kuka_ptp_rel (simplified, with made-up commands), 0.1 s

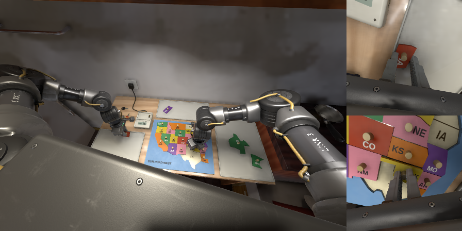R joints 76 2 -117 102 -66 -19 -33, 376 -44 43, 0 -1 -100, 66 -75 0, 10. L joints 78 61 -124 114 -50 -22 -116, 348 411 40, 0 0 -100, -96 -29 0, 24. Torso joints 805. Base. Camera 119 19 729, 53 15 -83, 27 -96 0

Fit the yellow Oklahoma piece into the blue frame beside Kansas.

R: PTP_REL {A1 -0.06, A2 0.04, A3 -0.03, A4 -0.17, A5 0.11, A6 0.03, A7 -0.22}
R: GRIP(0.1)
L: PTP_REL {A1 -0.66, A2 -0.03, A3 0.72, A4 -0.30, A5 -0.17, A6 -0.06, A7 -0.21}
SET_torso({t1 -1.7})
